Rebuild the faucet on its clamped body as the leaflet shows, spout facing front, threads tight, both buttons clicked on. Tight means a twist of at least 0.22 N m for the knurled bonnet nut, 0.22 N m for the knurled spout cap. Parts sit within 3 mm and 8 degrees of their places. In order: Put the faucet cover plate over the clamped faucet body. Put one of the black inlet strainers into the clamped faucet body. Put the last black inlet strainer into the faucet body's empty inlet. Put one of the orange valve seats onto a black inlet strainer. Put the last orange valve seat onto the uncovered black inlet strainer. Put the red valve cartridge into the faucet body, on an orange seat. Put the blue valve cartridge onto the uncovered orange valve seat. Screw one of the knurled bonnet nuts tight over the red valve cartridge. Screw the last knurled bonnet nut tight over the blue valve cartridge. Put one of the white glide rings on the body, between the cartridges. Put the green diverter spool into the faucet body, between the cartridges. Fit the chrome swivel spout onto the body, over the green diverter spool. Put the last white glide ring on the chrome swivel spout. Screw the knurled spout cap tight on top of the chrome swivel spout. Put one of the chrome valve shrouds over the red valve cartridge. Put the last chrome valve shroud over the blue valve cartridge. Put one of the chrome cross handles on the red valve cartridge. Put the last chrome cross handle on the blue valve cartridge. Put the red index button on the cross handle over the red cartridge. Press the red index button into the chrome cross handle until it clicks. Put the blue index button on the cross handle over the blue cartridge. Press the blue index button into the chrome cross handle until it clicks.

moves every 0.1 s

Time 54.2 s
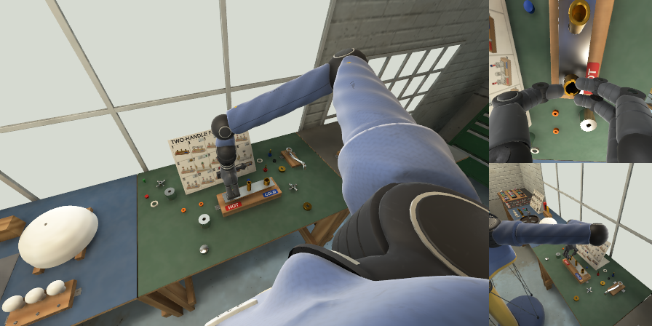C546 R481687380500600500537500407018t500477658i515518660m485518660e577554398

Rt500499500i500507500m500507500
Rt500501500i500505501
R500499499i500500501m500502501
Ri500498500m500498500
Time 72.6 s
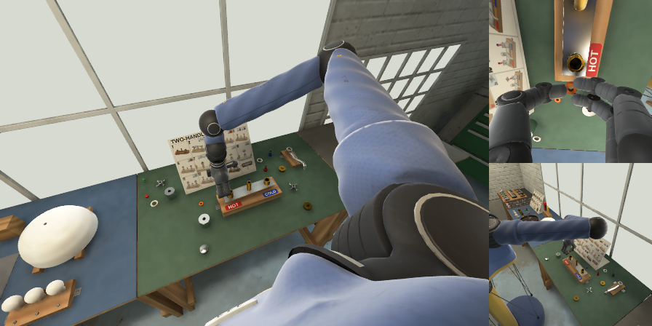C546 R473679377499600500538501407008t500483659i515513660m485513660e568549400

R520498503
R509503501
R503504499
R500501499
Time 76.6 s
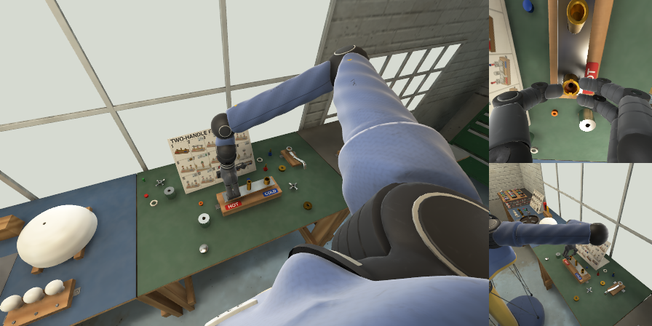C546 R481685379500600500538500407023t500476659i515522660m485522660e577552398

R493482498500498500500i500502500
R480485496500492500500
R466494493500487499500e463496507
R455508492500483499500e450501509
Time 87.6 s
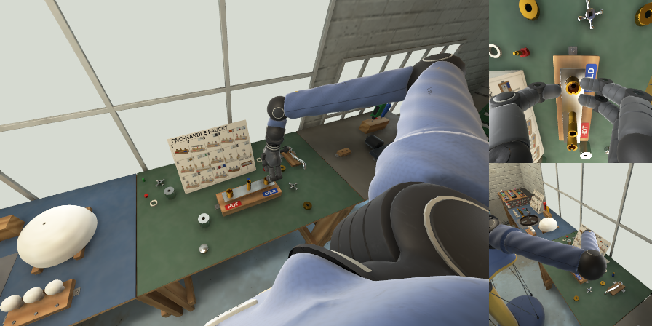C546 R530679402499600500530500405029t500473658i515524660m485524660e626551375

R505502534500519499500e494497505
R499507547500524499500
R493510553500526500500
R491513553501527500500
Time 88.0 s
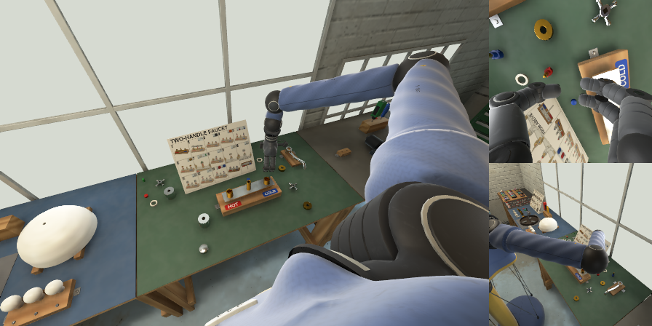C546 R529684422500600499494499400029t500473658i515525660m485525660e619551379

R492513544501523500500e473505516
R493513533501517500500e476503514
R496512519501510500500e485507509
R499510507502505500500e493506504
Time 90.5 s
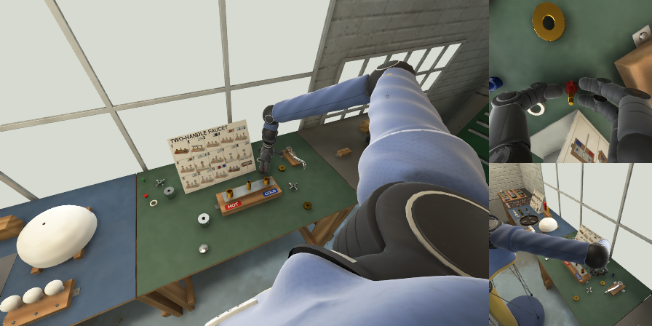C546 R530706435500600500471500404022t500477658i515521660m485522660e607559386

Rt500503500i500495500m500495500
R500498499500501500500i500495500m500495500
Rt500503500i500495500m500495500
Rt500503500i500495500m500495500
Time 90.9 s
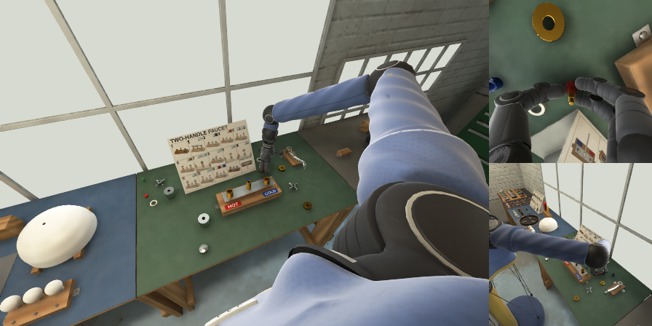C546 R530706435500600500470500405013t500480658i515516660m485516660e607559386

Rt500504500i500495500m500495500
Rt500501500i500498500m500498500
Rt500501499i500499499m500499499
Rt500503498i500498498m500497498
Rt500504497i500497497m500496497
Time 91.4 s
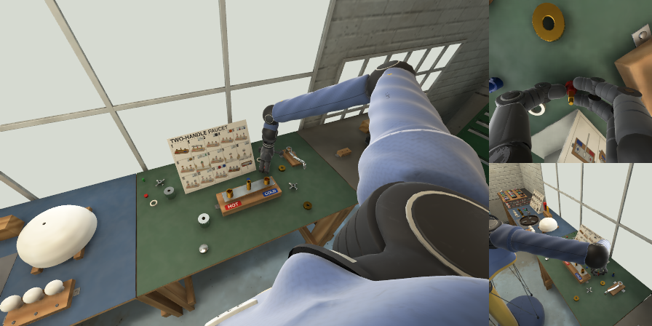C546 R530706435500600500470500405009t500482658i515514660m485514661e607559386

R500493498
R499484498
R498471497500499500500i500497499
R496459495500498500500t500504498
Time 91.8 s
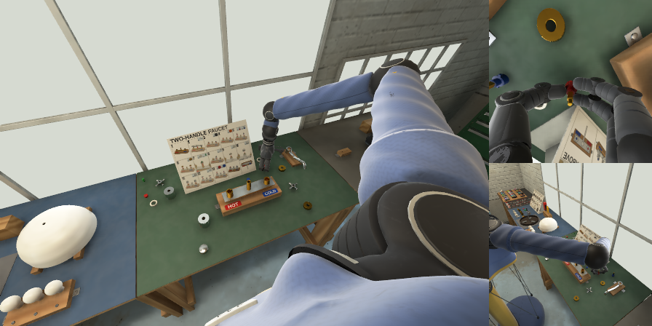C546 R529700434500600500471500404009t500482658i515513659m485514660e610557385

R491452488500497500500e508483495
R483450481500494500500e505482497
R475457472500491499500e498485501
R467471464499488499500
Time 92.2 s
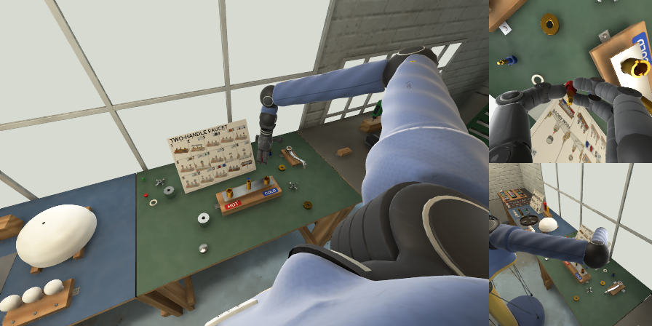C546 R522679427499600501479501402009t500482658i515513660m485514660e613549383

R461483459499486499500
R460491456499485499500
R460493455499485500500e476496512
R459493455499485500500e473495513
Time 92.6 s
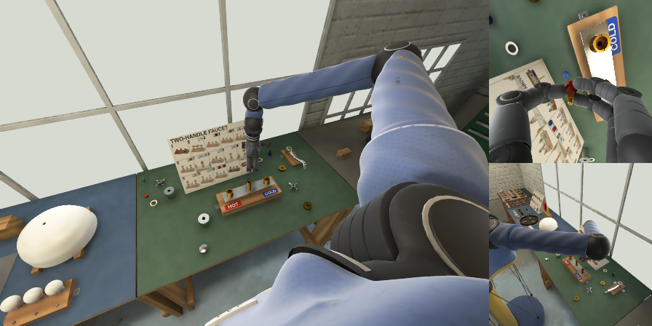C546 R506675409500600500501500400009t500482658i515513660m485514660e603547388

R460492455500485500500e470496513
R460492455500485500500e465495514
R461494457499486500500e464496513
R462498459499486500500e463498513
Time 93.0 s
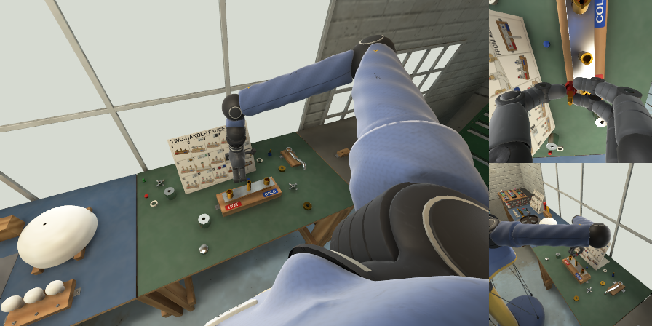C546 R488673390500600501523501403009t500482658i515513660m485514660e587544395

R469504465499488500500e467505510
R476507474499491501500e475505507
R487514483499495500500
R494511492500498501500
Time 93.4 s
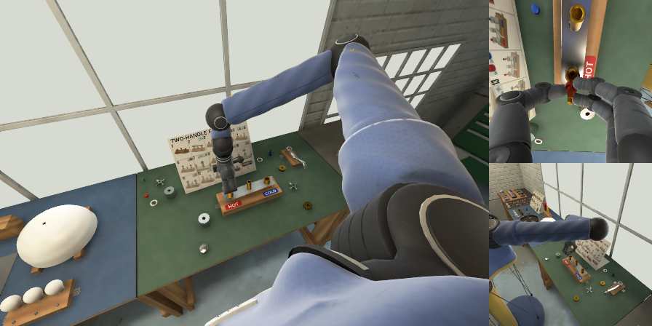C546 R478676379500600500537500407009t500482658i515513660m485514660e574546398

R499509496
hold
hold
hold
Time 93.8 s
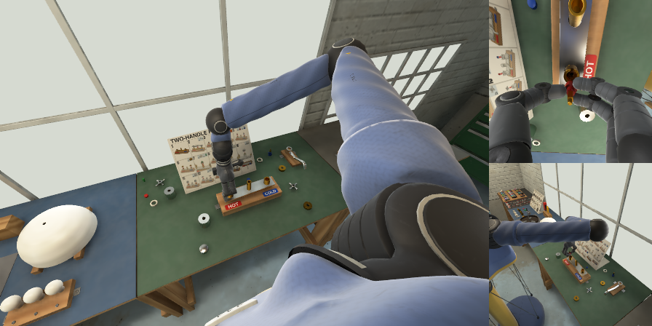C546 R478679378500600500537500407009t500482658i515513660m485514660e574548398

hold
hold
hold
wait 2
R504501500
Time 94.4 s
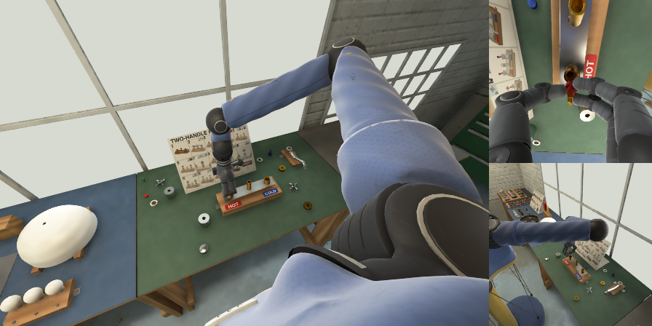C546 R478679378499600500537500407009t500482658i515513660m485514660e574548398

R508504502
R508504502500501500500
R506503501
R503503499
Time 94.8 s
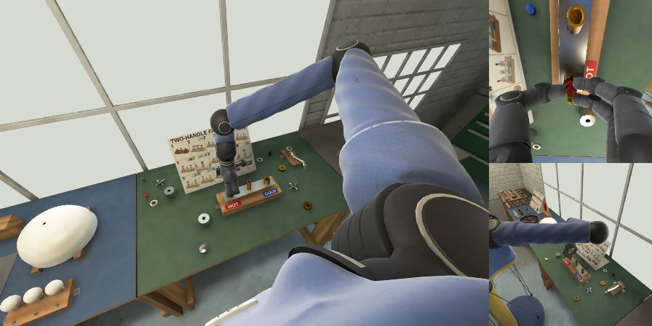C546 R481681379499600500536500407009t500482658i515513660m485514660e577549398

R501503498
R500504498
R499505499
R500505499
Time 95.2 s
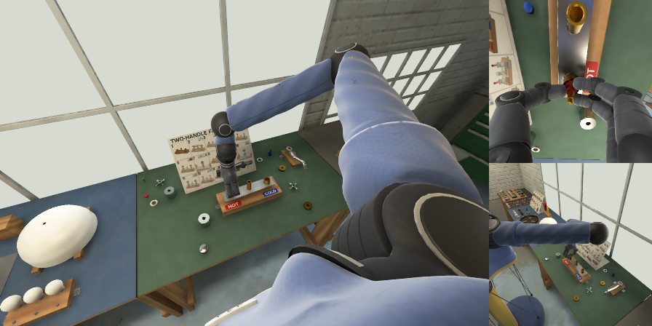C546 R481684379500600500536500407009t500482658i515513660m485514660e577551398

R500504498501501500500
R499501498501503500500t500505498i500497499m500494496
R500500499500505500500
R500500499500507500500
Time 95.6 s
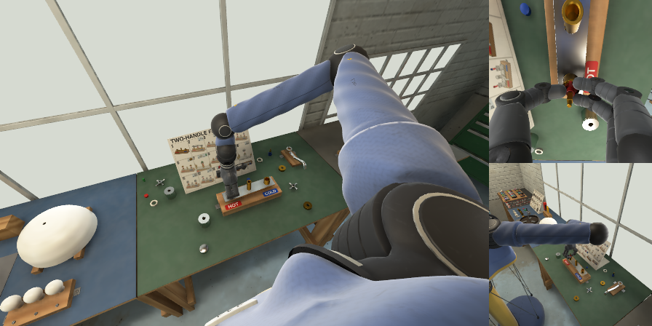C546 R481685379500600500531500405009t500482658i515513660m485514660e577552398

R500500499500507500500
R500500499500504500500
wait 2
Rt500502499i500498499m500497498
Rt500501500i500499500m500499500
Rt500498500i500502500m500502500
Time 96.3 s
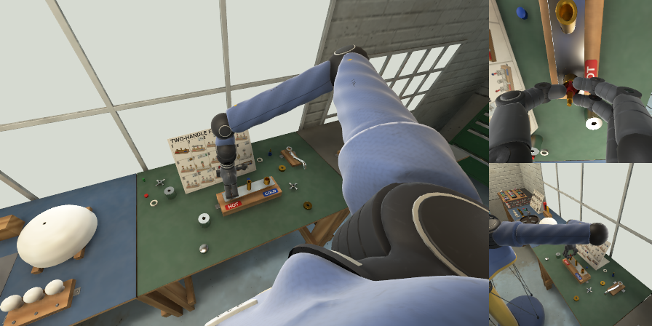C546 R481685380500600500526500404009t500482658i515513660m485514660e577552398

Rt500497500i500503500m500503500
Rt500495500i500505500m500505500
Rt500493501i500509500m500508500
Rt500493502i500510501m500508501
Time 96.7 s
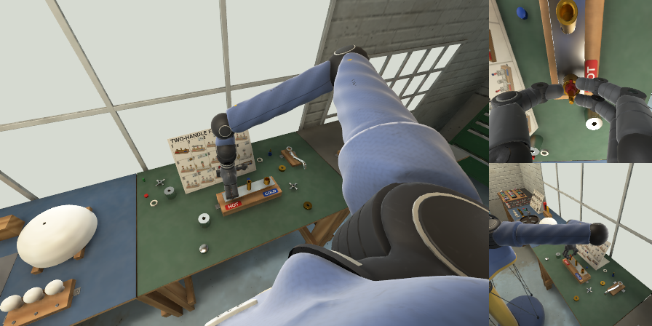C546 R481685380500600500526500404021t500476658i515519659m485520659e577552398

Rt500496501i500509501m500507501
Rt500501500i500507501
Ri500501500m500501500
Ri500498500m500498500
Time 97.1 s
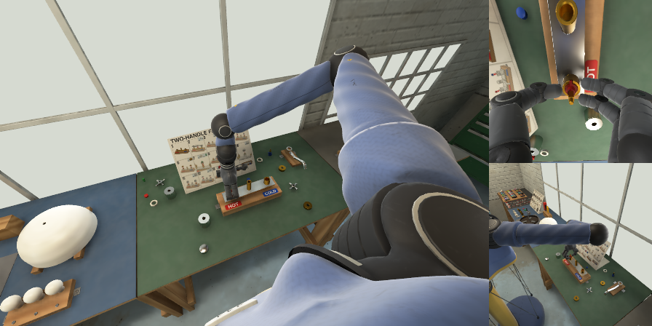C546 R481685379500600500526500404027t500475659i515525660m485525660e577552398

Ri500497500
hold
hold
R500488499t500498500i500502500m500502500e503492499
R501476501500501500500i500502500
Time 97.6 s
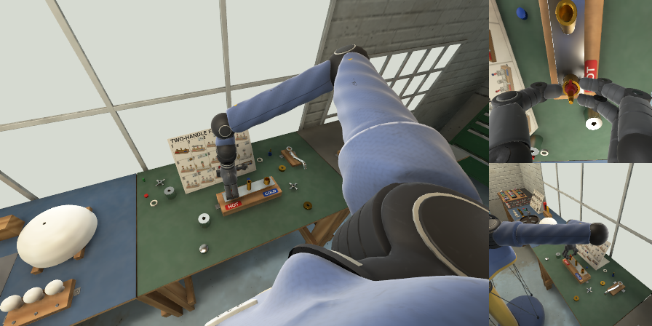C546 R481684379500600500526500404025t500475659i515523660m485523660e577551398

R506466508500504500500
R513464516500506500500
R522474530500510500500
R529489541500514499500e533496489
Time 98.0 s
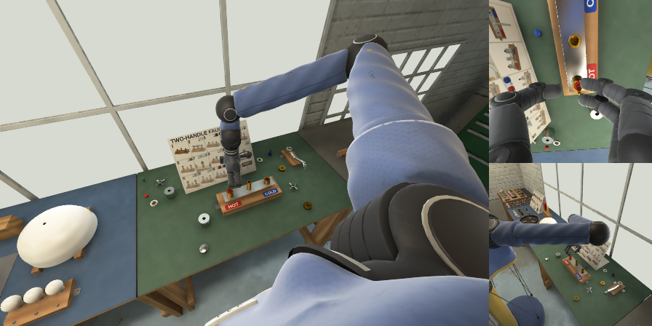C546 R487670388499600500517500401028t500474659i515525660m485525660e588545395

R533502547500516499500e530500489
R534508550500517500500
R535510550500517500500
R535509549501517500500
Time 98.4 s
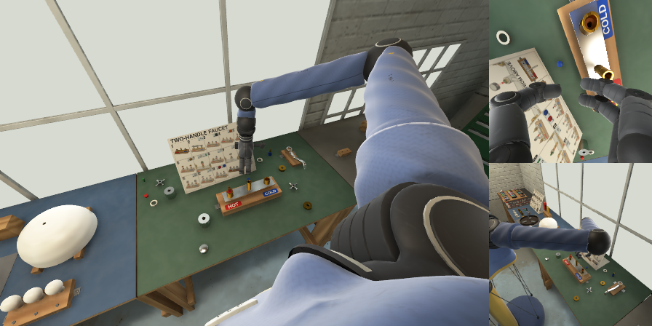C546 R502673410499600499492499400028t500474659i515525660m485525660e600547389

R534509548501517499500e517505493
R534510549501517499500e512504495
R533510550501516500500e506505497
R533510550501516500500
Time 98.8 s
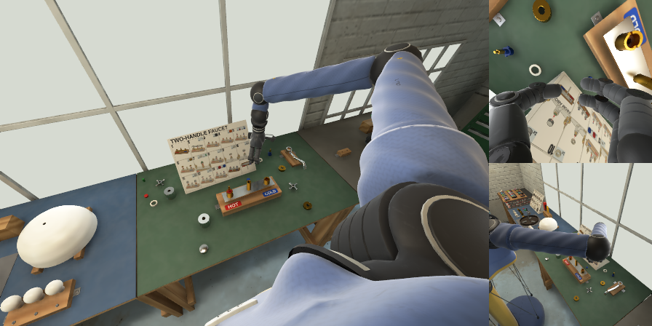C546 R517679432500600499467499406029t500474659i515525660m485525660e606549387

R532510551502517500500
R530510551502517499500
R527510550501516499500
R523509548501515500500e481508509
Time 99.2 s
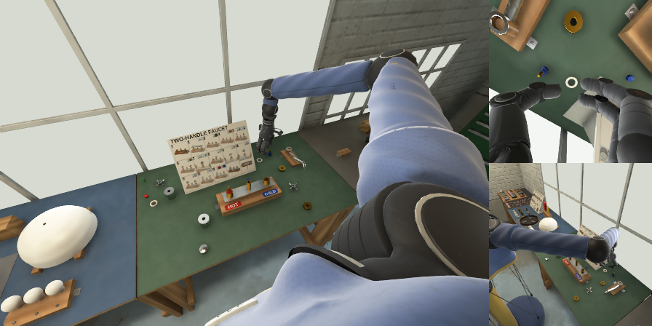C546 R530684455500600499444499417029t500474659i515525660m485525660e604553388

R518511540501512500500
R512512530502509499500
R507513516502506499500
R502510506
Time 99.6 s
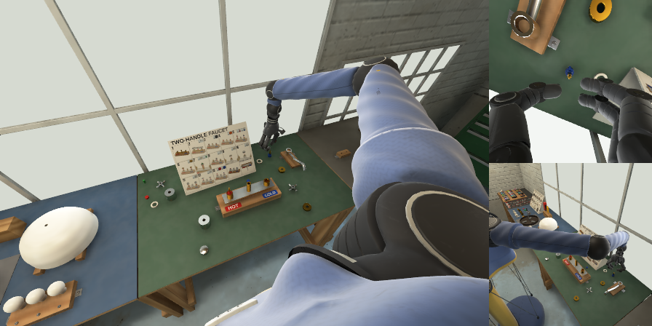C546 R537692469500600499432499427029t500474659i515525660m485525660e598558390

hold
R499500498
hold
hold
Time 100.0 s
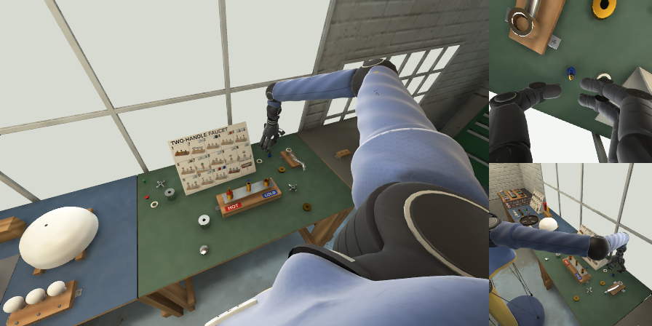C546 R537694469500600500432500427029t500474659i515525660m485525660e597559391

hold
R503504495
R507509492
R506514493500499500500
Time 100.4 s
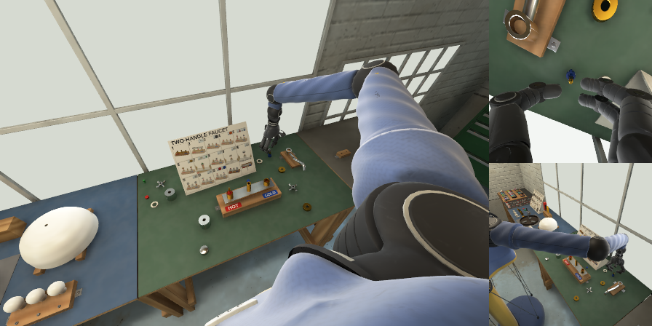C546 R539697468500600500432500427029t500474659i515525660m485525660e599560390

R502516496
R500520498
R499521499
R500517498
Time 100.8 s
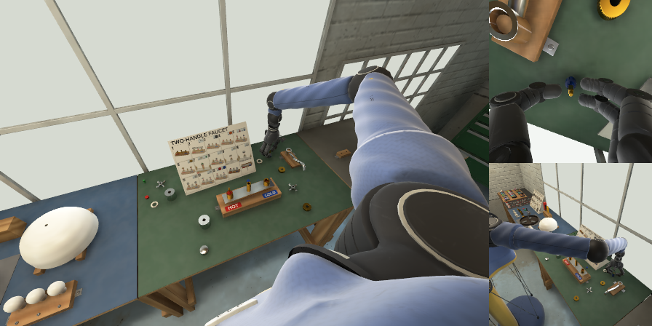C546 R539706468500600499433500426029t500474659i515525660m485525660e596565391

R500510498
R500504498
hold
hold
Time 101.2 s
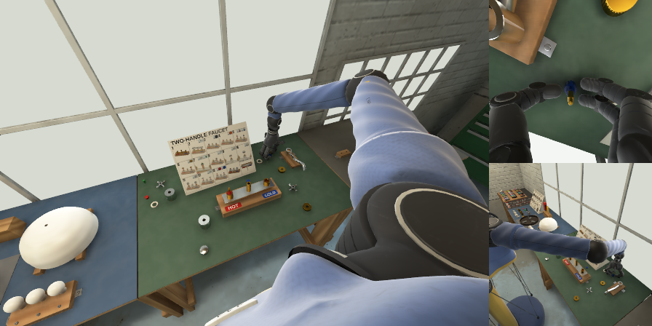C546 R539709467500600500433500426029t500474659i515525660m485525660e596567391

hold
R500498499t500505500i500496500m500496500
Rt500506500i500495500m500495500
Ri500495500m500495500
Rt500503500i500495500m500495500
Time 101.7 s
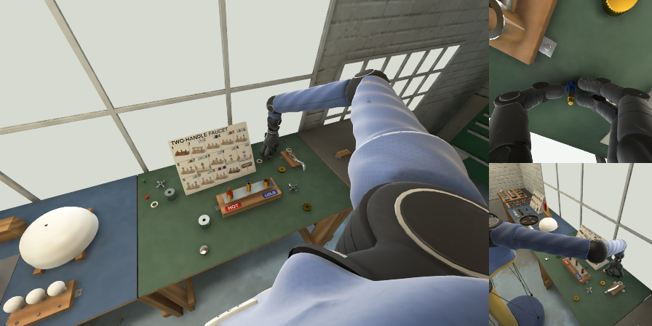C546 R539709467500600500433500426019t500479659i515521660m485520660e596567391

Rt500502500i500495500m500495500
Rt500503500i500495500m500495500
Rt500503500i500495500m500495500
Rt500504500i500495500m500495500
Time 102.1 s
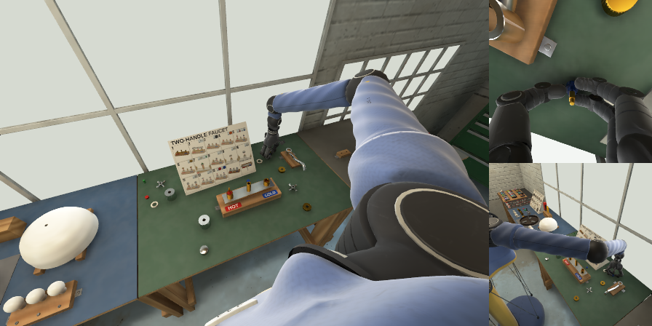C546 R539709467500600500433500426011t500482659i515515660m485515660e596567391

Rt500499500i500500499m500499500
Rt500501498i500499499m500499499
Rt500503497i500497498m500498498
Rt500505497i500496498m500497498
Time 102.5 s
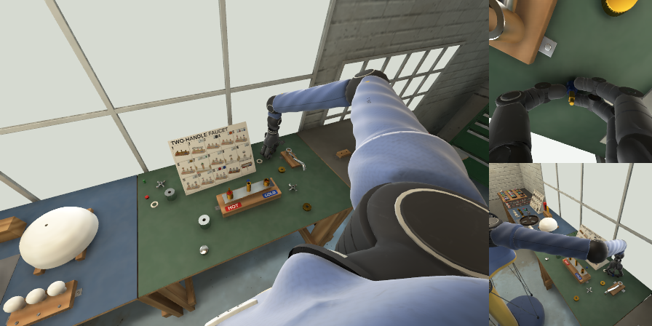C546 R539709467500600500433500426009t500482658i515515660m485514660e596567391

R500496498
R499489494500498500500i500495498m500497498
R497480487500495500500
R494474473500489500500e515485494
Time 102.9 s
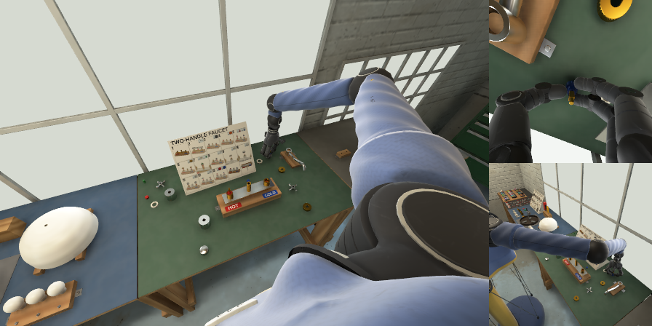C546 R539706465500600500435500424009t500483658i515515660m485513660e599564390

R491472459500482500500
R489474448500477500500
R487477442500475500500
R486479441499474500500
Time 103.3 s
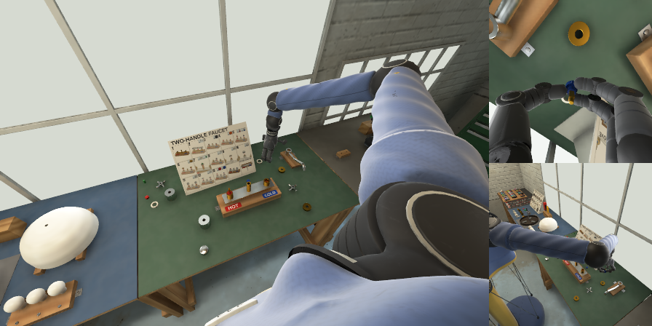C546 R534695445500600501463501407009t500483658i515515660m485513660e611558384

R486479441499474500500e517491491
R486479440499473500500
R486478441499473500500
R488481442499475499500
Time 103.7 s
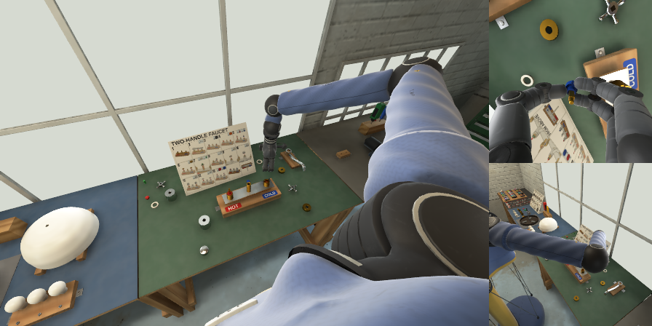C546 R528687420500600501502501400009t500483658i515515660m485513660e619555379

R488482446499476500500
R490487454498479500500
R492493463498484500500
R494500476499490500500
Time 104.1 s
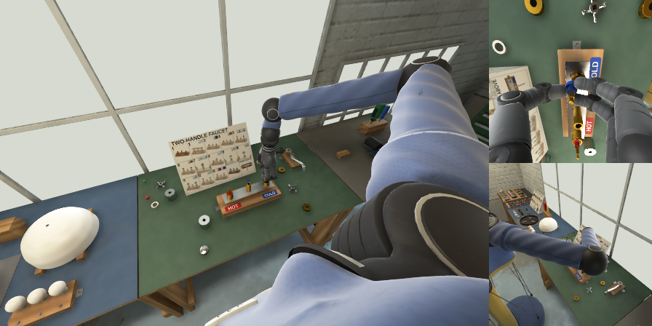C546 R524681400500600501533501405009t500483658i515515660m485513660e622554378

R496505487499494500500
R498503494
Re498497501
R500498498
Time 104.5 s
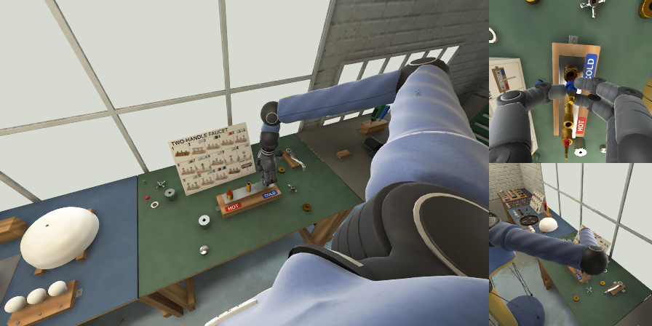C546 R523683397500600500538500407009t500483658i515515660m485513660e621554378

hold
R500499498
hold
hold
Rt500504499i500494497m500496498
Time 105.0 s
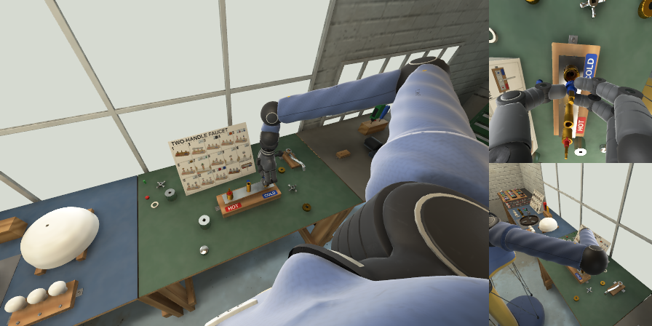C546 R523683397499600500537500407009t500483658i515515660m485513660e621554378

hold
hold
hold
R504501500500496500500
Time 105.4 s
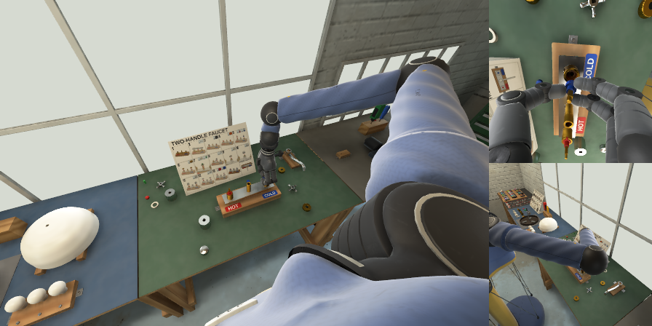C546 R523683397499600500537500407009t500482659i515514660m485512659e621554378

R508504502500493500500
R509504502500493500500
R506502501501494500500m500498500
R503502500
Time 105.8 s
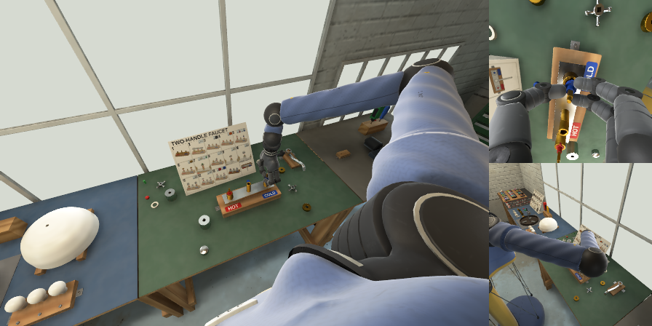C546 R527685398500600500547500412009t500482659i515514660m485512659e623555377

R500503499
R499504499
R500505499
R500504499
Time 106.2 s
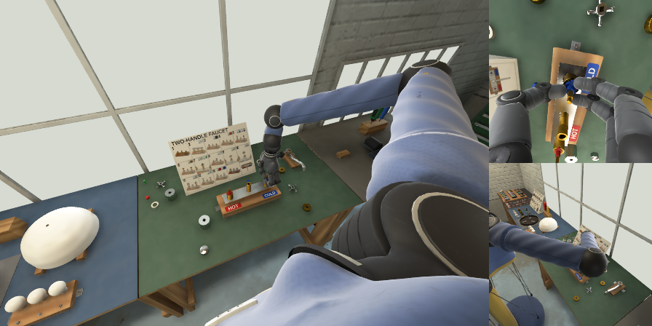C546 R527688398500600500547500412009t500482659i515514660m485512660e623556377

R500503499e498499502
R500502499500503500500
R500500499500505500500
R500500499500507500500
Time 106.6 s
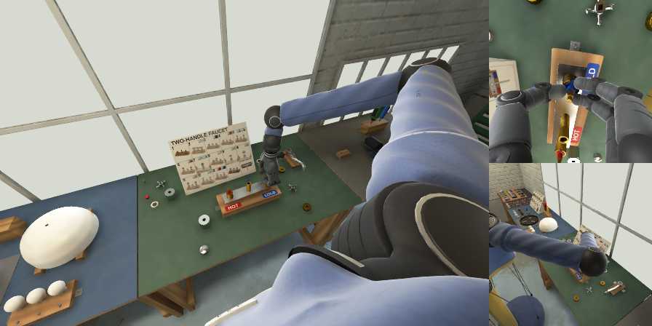C546 R527688398500600500544500410009t500482659i515514660m485512660e622555378

R500500499500507500500
hold
hold
Rt500503499i500496498
Rt500501499i500499499m500499499
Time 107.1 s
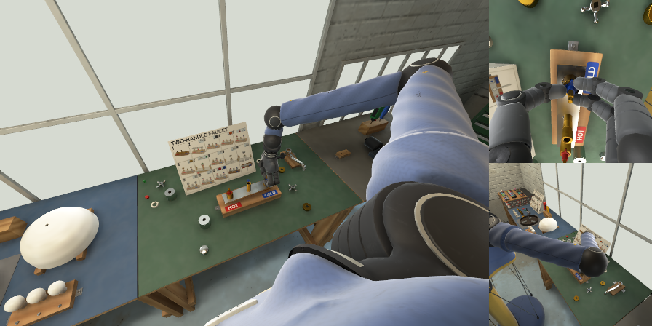C546 R527688398500600500538500408009t500482659i515514660m485513660e622555378

Rt500499500i500501500m500501500
Rt500498500i500502500m500502500
Rt500496500i500504500m500504500
Rt500495500i500505500m500505500
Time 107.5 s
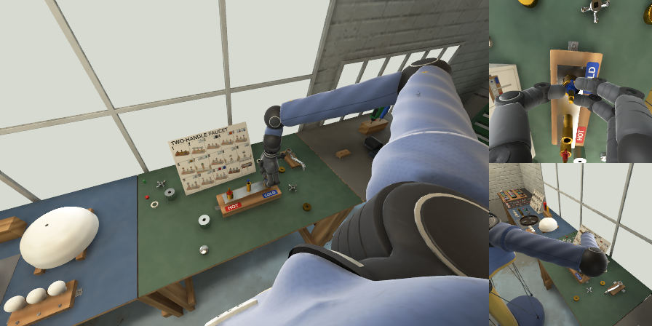C546 R527688398500600500538500408013t500480658i515516659m485515660e622555377

Rt500492501i500508500m500510500
Rt500493502i500508501m500510501
Rt500497501i500507501m500509501
Rt500501500i500503501
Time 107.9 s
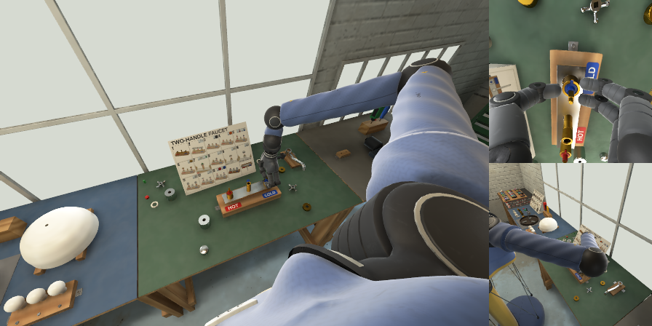C546 R527688398500600500538500408029t500474659i515525660m485525660e622555377

Ri500499500m500499500
Rt500502499m500497500
Ri500498500
Rt500501500m500498500
hold
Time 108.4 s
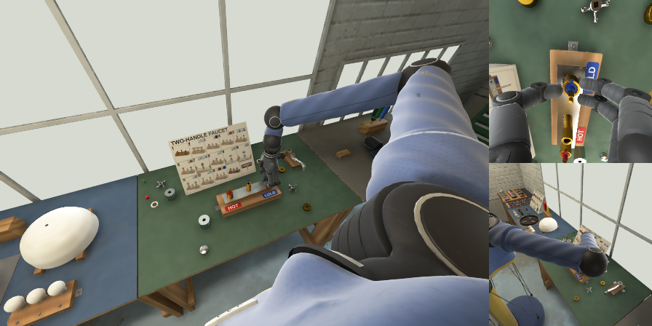C546 R527688398500600500538500408024t500476659i515523660m485523660e622555377

R500497499t500495500i500505500m500505500
R500488498t500488500i500512500m500512500
R502477497500499500500
R511468492500493500500
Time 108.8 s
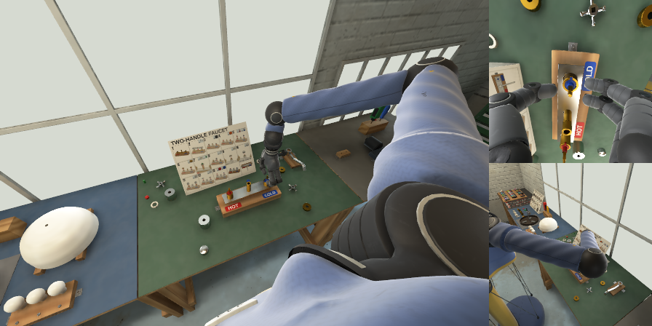C546 R528682398499600500540500408045t500465659i515533660m485533660e625554376

R520466486500487499500
R533479479500479499500
R544497474500471500500
R552510470500466500500
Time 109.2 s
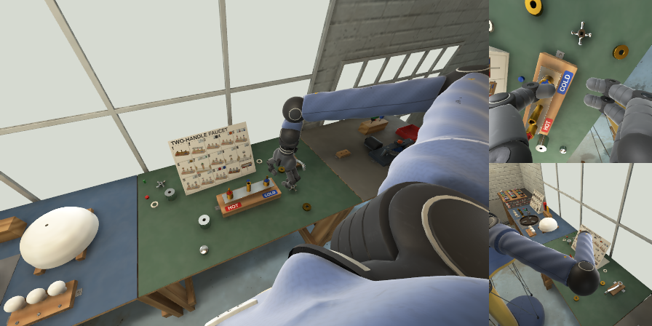C546 R544676389499600500570501429048t500464659i515535660m485535660e640555363

R553516468500465499500
R552518469500465499500
R551521470500466499500e540513445
R545527472500470500500
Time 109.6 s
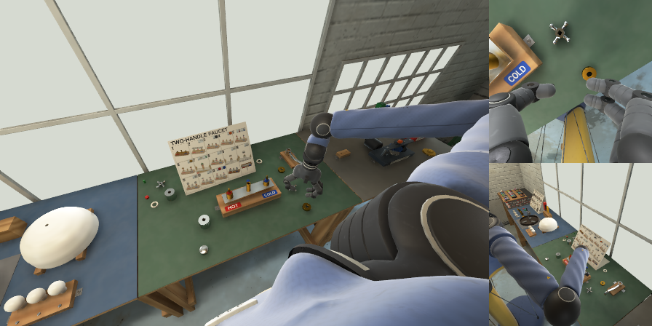C546 R567685376500600500596500473048t500464659i515535660m485535660e658560341

R537533477500475500500
R525535484500483499500
R512533492500491500500
R504524497
